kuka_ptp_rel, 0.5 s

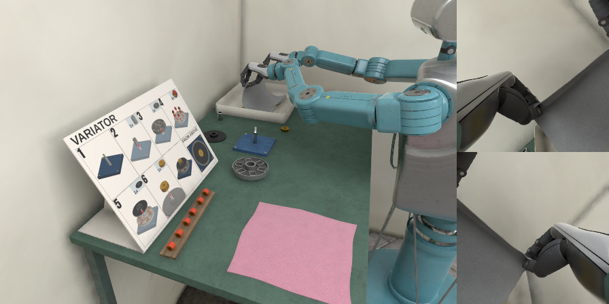R joints 89 17 -56 50 32 -28 28, 858 -150 127, 59 13 -79, 77 17 61, 0, tips 16 32 123, 22 45 124, 5 46 125. L joints 90 -1 -66 52 -6 -64 72, 816 46 127, 60 13 -79, -77 -17 -61, 0, tips 16 -34 123, 20 -46 124, 4 -43 124. Torso joints 160. Base. Camera -37 1072 565, 59 -63 -50, -73 -68 0

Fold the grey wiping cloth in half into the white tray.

R: PTP_REL {A1 -1.74, A2 -2.13, A3 0.10, A4 -4.72, A5 -2.24, A6 4.66, A7 0.55}
L: PTP_REL {A1 0.85, A2 -0.30, A3 -7.92, A4 -4.36, A5 2.15, A6 3.39, A7 6.77}
